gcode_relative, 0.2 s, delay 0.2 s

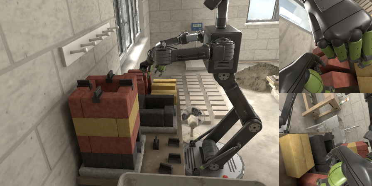R 419 -134 239, 42 23 -88, -47 88 1, 39, tips 15 10 125, 15 83 126, 6 44 74, -10 40 66, -21 39 59. L 508 -85 241, 25 13 -96, -46 89 0, 40, tips 15 -9 124, 15 -85 125, 6 -43 74, -10 -40 66, -21 -39 59. Base. Camera 318 1354 813, 15 -88 -44, -99 -14 -7

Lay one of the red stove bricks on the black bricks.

T1 G91 G1 X34.1 Y19.5 Z2.1 A1.0 B-2.7 C-6.9 S41.6
T2 G91 G1 X39.1 Y8.5 Z2.4 A1.4 B-3.9 C-6.9 S41.5
